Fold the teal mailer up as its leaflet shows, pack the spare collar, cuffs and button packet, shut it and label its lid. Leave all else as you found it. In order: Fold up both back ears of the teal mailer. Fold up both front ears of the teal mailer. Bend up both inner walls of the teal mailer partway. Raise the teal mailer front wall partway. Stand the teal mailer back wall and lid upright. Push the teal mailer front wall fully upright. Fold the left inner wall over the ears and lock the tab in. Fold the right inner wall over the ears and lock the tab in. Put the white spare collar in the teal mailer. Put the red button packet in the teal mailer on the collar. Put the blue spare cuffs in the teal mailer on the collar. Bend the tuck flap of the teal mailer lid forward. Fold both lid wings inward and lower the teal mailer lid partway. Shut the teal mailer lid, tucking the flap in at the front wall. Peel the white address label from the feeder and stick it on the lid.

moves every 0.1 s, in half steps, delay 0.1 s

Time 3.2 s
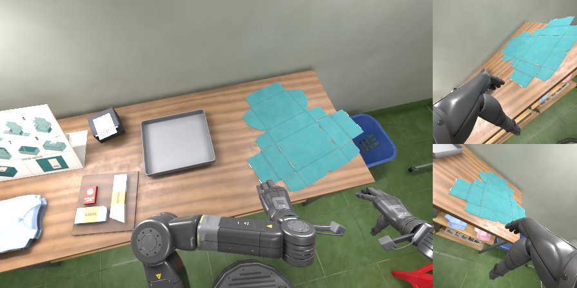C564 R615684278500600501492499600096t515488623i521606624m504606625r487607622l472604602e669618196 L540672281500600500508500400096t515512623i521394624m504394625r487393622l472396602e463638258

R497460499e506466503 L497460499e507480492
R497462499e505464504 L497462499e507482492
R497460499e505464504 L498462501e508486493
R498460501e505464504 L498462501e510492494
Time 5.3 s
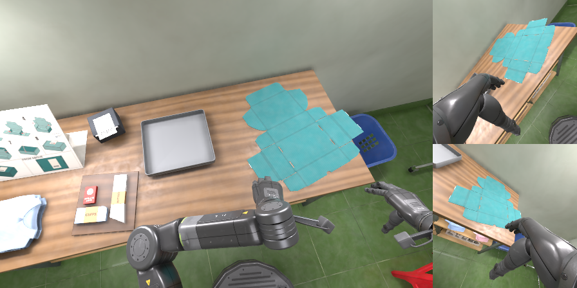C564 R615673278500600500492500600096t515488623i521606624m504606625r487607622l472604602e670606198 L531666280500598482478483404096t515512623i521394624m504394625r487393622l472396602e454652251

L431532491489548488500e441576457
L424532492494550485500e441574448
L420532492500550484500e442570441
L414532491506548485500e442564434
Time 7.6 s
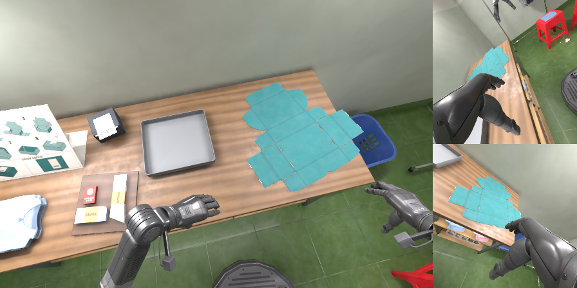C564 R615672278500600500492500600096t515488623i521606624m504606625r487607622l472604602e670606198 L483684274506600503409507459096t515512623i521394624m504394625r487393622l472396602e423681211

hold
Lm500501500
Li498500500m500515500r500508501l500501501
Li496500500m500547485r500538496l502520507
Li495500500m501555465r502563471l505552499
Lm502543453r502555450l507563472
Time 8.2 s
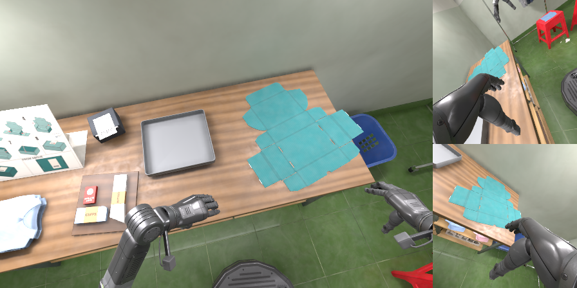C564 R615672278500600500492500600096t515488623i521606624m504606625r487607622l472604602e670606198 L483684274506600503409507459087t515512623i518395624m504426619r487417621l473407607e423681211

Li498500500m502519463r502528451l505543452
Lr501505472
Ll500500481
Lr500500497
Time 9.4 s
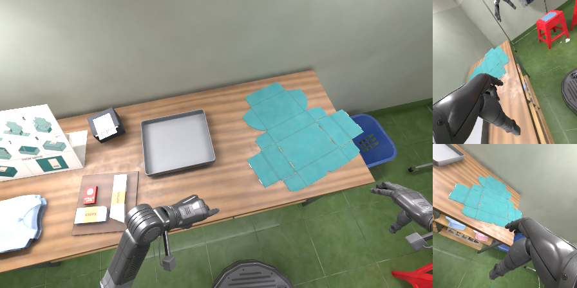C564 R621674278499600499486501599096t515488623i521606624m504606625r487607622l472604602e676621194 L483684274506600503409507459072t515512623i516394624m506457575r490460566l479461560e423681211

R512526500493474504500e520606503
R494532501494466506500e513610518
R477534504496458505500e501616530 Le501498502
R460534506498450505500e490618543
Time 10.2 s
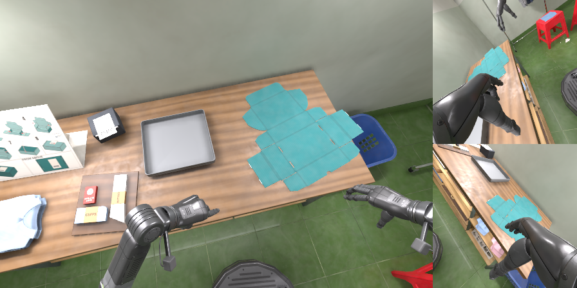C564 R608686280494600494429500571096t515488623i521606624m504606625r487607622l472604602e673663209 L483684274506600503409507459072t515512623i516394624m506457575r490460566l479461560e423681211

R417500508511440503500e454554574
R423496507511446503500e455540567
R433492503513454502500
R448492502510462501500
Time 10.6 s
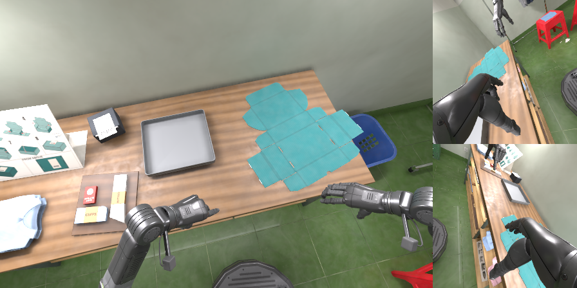C564 R592686282494600499408495539096t515488623i521606624m504606625r487607622l472604602e664672223 L483684274506600503409507459072t515512623i516394624m506457575r490460566l479461560e423681211

R465494499507474501500
R481494499504486500500
R492496498503494501500
hold
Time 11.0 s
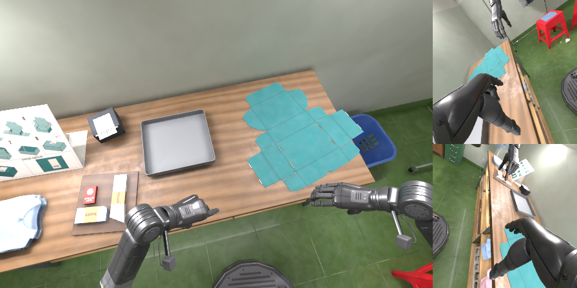C564 R587685282494600502404494526096t515488623i521606624m504606625r487607622l472604602e660674227 L483685274506600503409507459072t515512623i516394624m506457575r490460566l479461560e423681211

hold
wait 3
R501496497
hold
R501496497
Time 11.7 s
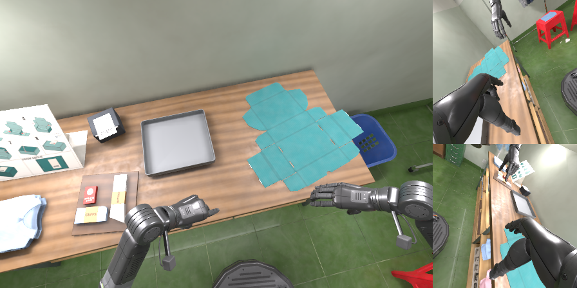C564 R587685282493600502404493527096t515488623i521606624m504606625r487607622l472604602e660674227 L483685274506600503409507459072t515512623i516394624m506457575r490460566l479461560e423681211

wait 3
Ri499500500m500490500r500497501
Ri497500500m500466493r500476499l501488505
Ri495500500m501445471r501442481l505457504
Ri495500500m502450457r502439455l507437481
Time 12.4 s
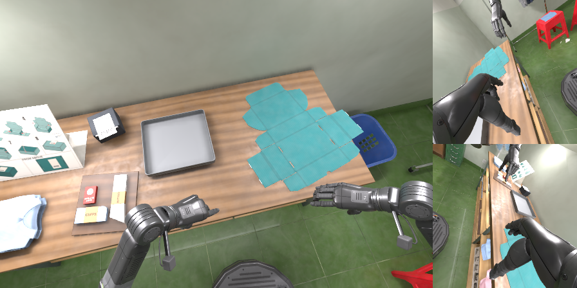C564 R587685282493600502404493527085t515488623i518605624m504572617r487579620l473589608e660673227 L483685274506600503409507459072t515512623i516394624m506457575r490460566l479461560e423681211

Rm502472461r502460450l505449457
Rm501491479l503476457
Rm501498492r501499488
Rm500499494r501500497l500501491
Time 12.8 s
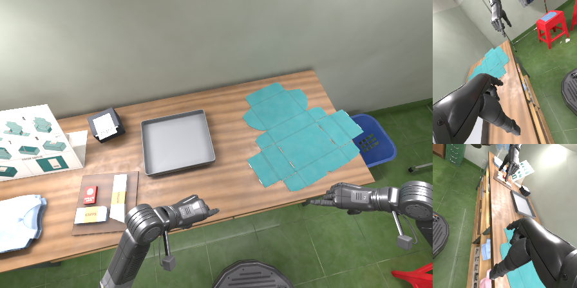C564 R587685282493600502404493527072t515488623i515605624m506544579r490539571l478538564e660673227 L483685274506600503409507459072t515512623i516394624m506457575r490460566l479461560e423681211

Rr501500498l500501497
Rm500500497r500501496l500501497
Rr500501496
hold
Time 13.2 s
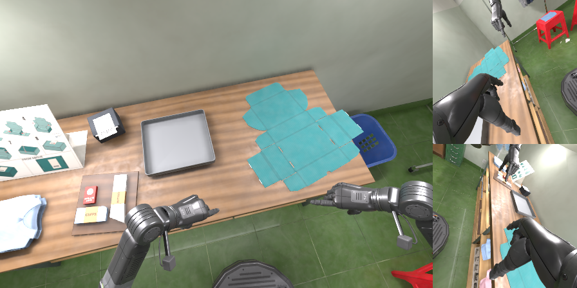C564 R587685282493600502404493527072t515488623i515605624m506543574r490540567l478539560e660673227 L483685274506600503409507459072t515512623i516394624m506457575r490460566l479461560e423681211

hold
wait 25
B501497501
B505490505
B509480510
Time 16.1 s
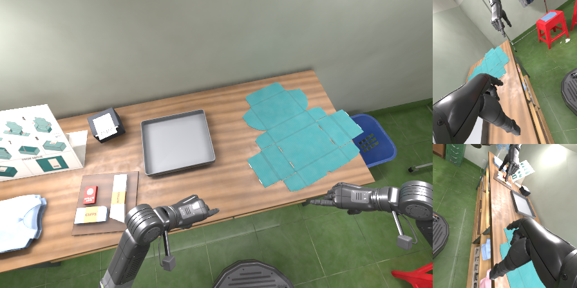C564 R588684282494600502404493526072t515488623i515605624m506543574r490540566l478539560e662673228 L483684274507600503409507458072t515512623i516394624m506457575r490460566l479461560e425681211

B514470514
B518461518
B522454522
B525448525
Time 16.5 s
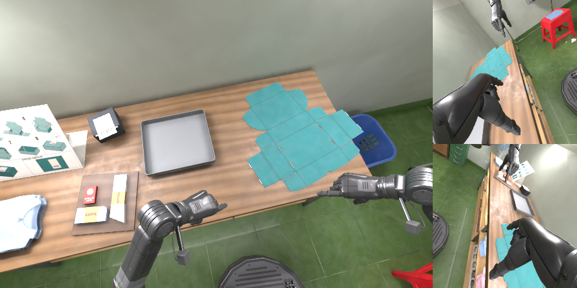C564 R596684291493600502403493522072t515488623i515605624m506543574r490540566l478539560e670673237 L491684278506600503411507454072t515512623i516394624m506457575r490460566l479461560e433681213

B528443528
B530440529
B531438530
B531436531
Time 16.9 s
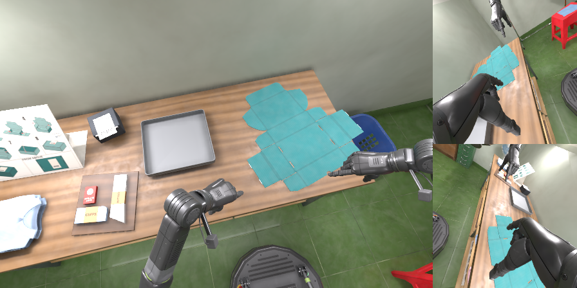C564 R610685312493600501401493513072t515488623i515605624m506543574r490540566l478539560e690673267 L508684289506600504416507446072t515512623i516394624m506457575r490460566l479461560e457681219

B531436531
B530439530
B528443528
B525448526
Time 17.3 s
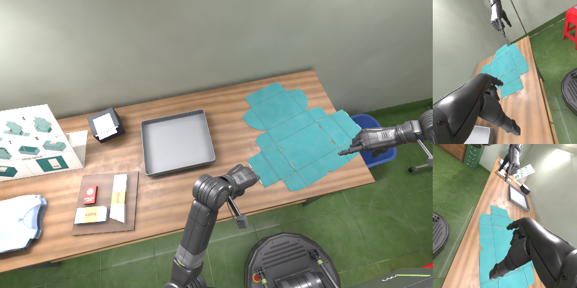C564 R623685332493600500400493504072t515488623i515605624m506543574r490540566l478539560e706673295 L522684301505600504421507439072t515512623i516394624m506457575r490460566l479461560e478681226

B521455522
B518461518
B514470514
B510480510
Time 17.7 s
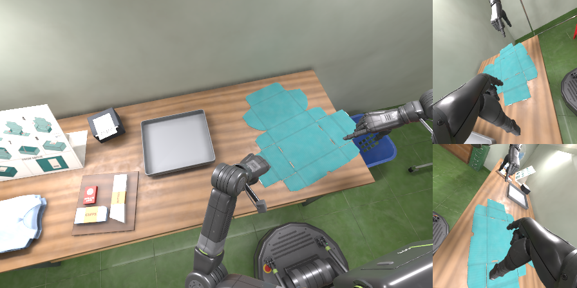C564 R630685345493600500400493499072t515488623i515605624m506543574r490540566l478539560e715673312 L531684309505600504424507435072t515512623i516394624m506457575r490460566l479461560e491681232

B505490505
hold
hold
hold
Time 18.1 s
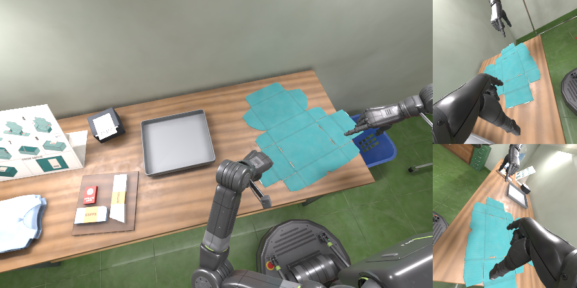C564 R630684347493600500400493498072t515488623i515605624m506543574r490540566l478539560e716673315 L532684310505600504425507434072t515512623i516394624m506457575r490460566l479461560e493681233

hold
hold
hold
hold
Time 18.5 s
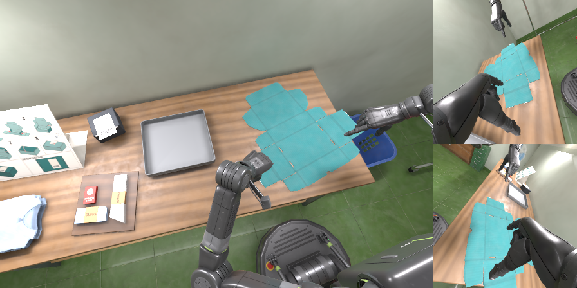C564 R630685347493600500400493498072t515488623i515605624m506543574r490540566l478539560e716673315 L532685310505600504425507434072t515512623i516394624m506457575r490460566l479461560e493681233

hold
hold
hold
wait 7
R495516535t500504501i500491502 L510516534t500496501i500503501
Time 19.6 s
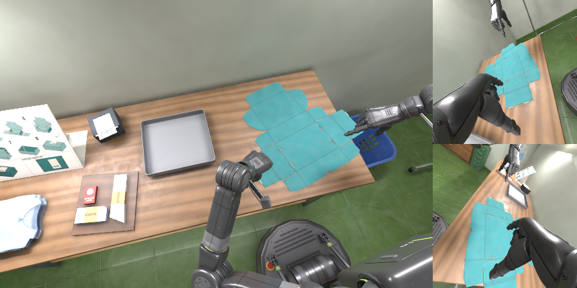C564 R630685347493600500400493498072t515488623i515605624m506543574r490540566l478539560e716673315 L532685310505600504425507434072t515512623i516394624m506457575r490460566l479461560e493681233

R487532574500502500500t500509502i500485502 L519532567500502500500t500491501i500509501
R483544599t500511501i500484497 L525544589t500489501i500511501
R481544600500502500500t500512500i500488493 L524544592500502500500t500488500i500512500
R483542597502502499500t500510496i500490485 L522544588t500489496i499513491
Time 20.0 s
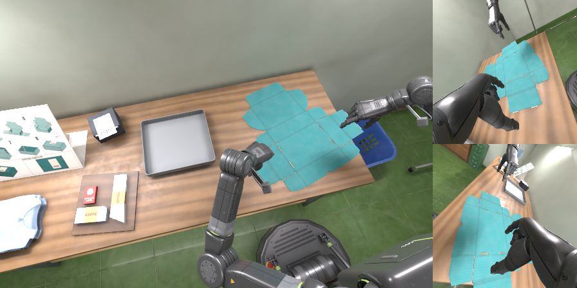C564 R627692364493600499400493499051t515499625i515587622m506543574r490540566l478539560e707676320 L536692325506600504424507435054t515501624i516406625m506457575r490460566l479461560e499684245

R482540595503504501500t500510491i501491486 L523542586503502501500t500488489i500513485
R484538594t501512483i500497492 L522542584503502501500t500488483i500511484
R481540593t501510488i500501500 L523542586503502501500t500492486i500503492
R482542595502502499500t500508500i501492496m500500499r500500499l501500499 L524544587501502502500i500502496
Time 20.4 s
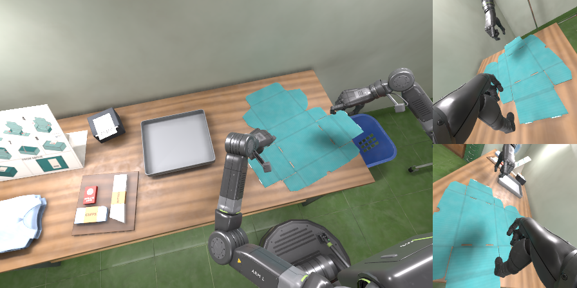C564 R623701383493600500400493501033t517514610i516580610m506543574r490540566l478539560e694676327 L540701343506600504423507437032t516486609i516422609m506457575r490460566l479461560e507685258

R482542595502504499500t499498502i501498498m500501500r499500500l501500500 L522544584t500495499i501505499m500500499r500500499l500500499
R485544587t499501499i500497500m499500500 L520546572503502501500t500499500i500501499m500500499r501500500
R486548572t500500493i500503500m500500501 L516550557502502499500m500499500r501500500
R490554547 L510554538m500500501r500500501
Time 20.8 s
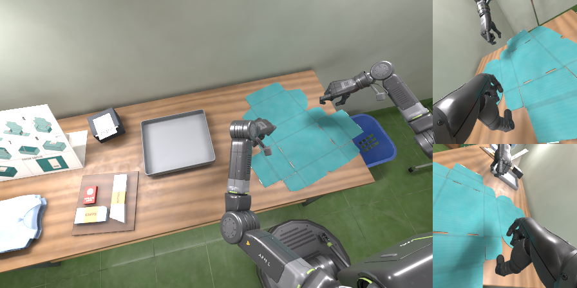C564 R620710400493600499400493502029t516516610i516576609m506544574r490540566l479539560e677671333 L544711358505600504422507438028t516483608i516423608m506456574r491460566l479461559e516684269

R495558528r501500500 L505558520t500501499r499500500
R499560510 L501558506
R501554502 L500552500
R501534497 L501532497
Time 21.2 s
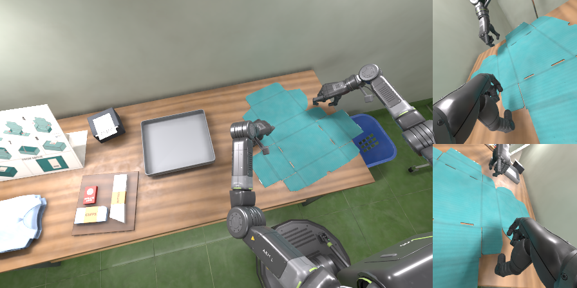C564 R619722404493600500400493502029t516516607i516577607m506544575r490540566l479539560e669671334 L545723361506600504422507438029t516484607i516422608m506457575r490460566l479461559e519687270

R499512498 L501512497
hold
hold
hold
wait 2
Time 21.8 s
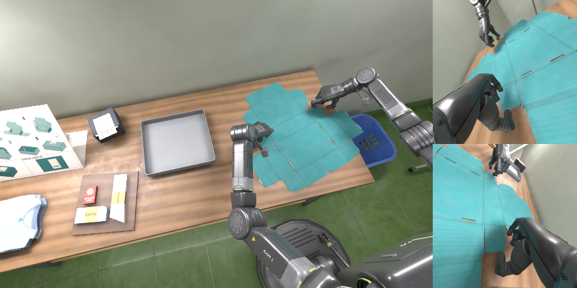C564 R619724404493600500400493502029t516516607i516577607m506544575r491540566l479539560e668671334 L545724361506600504422507438029t516484607i516422608m506457575r490460566l479461559e520688270

R500496496 L498496497
hold
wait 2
R500506496 L502506499
R500516496 L502516499
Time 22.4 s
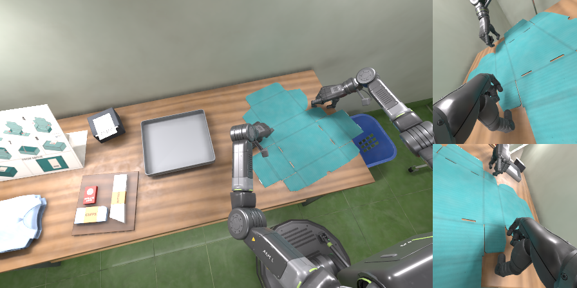C564 R619724404493600500400493502029t516516607i516577607m506544575r491540566l479539560e669671334 L545724361506600504422507438029t516484607i516422608m506457575r490460566l479461559e520688270

R498522497 L501522497
R498520497 L499520498
L499514498
R500502496
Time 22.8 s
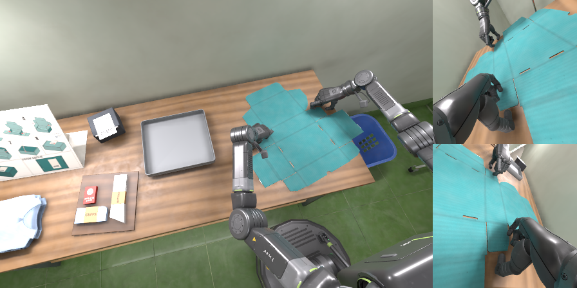C564 R619729404493600500400493502029t516516607i516577607m506544575r491540566l479539560e667672334 L545729361506600504422507438029t516484607i516422608m506457575r490460566l479461559e521689270

hold
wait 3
R498500497 L501500497i500500499
R499502498 L501504497
R501506497t499500500 L501506497t501501500
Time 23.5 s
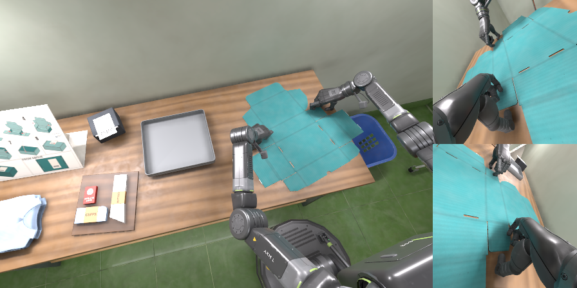C564 R619729404493600500400493502029t516516607i516577607m506544575r491540566l479539560e667672334 L545729361506600504422507438029t516484607i516422608m506457575r490460566l479461559e521689270

R501498497 L499498498
Rt499499500
hold
hold
